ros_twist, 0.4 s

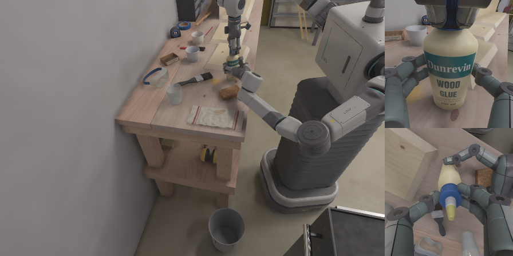R 510 -215 1178, 0 0 -100, -18 98 0, 22, tips 0 -19 144, 12 19 146, -12 20 146. L 508 -209 1101, 20 -96 -20, -98 -21 0, 59, tips 0 40 145, 12 -37 147, -12 -37 146. Camera 735 844 1798, 2 -67 -75, -99 6 -8

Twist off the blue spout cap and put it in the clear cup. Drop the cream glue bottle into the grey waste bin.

right_twist: {linear: {x: 0.003, y: 0.002, z: 0.001}, angular: {x: 0.00, y: -0.01, z: 1.91}}
right_gripper: {position: 0.007}
right_thumb: {thumb_x: 0.000, thumb_y: 0.000, thumb_z: 0.000}
right_index: {index_x: 0.000, index_y: 0.000, index_z: 0.000}
right_middle: {middle_x: 0.000, middle_y: 0.000, middle_z: 0.000}
left_twist: {linear: {x: 0.000, y: 0.000, z: 0.001}, angular: {x: 0.00, y: 0.00, z: 0.00}}
left_gripper: {position: 0.044}
left_thumb: {thumb_x: 0.000, thumb_y: -0.005, thumb_z: -0.002}
left_index: {index_x: 0.000, index_y: 0.009, index_z: -0.003}
left_middle: {middle_x: 0.000, middle_y: 0.009, middle_z: -0.003}
